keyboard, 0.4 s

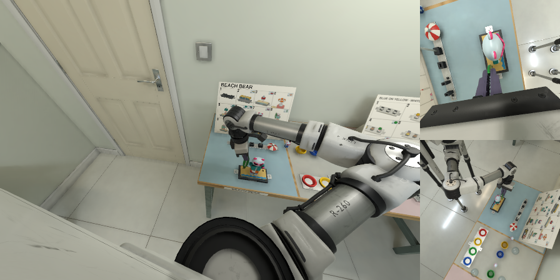R 161 513 375, 34 94 -5, -17 0 -99, 4. Base. Head 19 47. Camera 1423, 0 73 68, 100 0 0

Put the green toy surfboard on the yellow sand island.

> f4 x4
